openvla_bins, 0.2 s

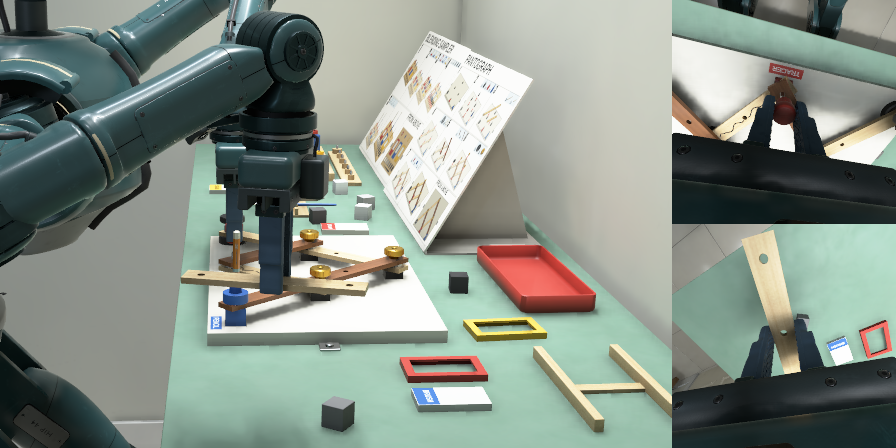R -56 47 1033, -3 97 24, 16 -23 96, 24. L -134 7 1478, -2 97 25, -10 -25 96, 22. Base. Camera 442, 2 -97 -25

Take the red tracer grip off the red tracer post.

128 128 128 128 128 128 43 128 116 144 128 128 128 2 128 128 128
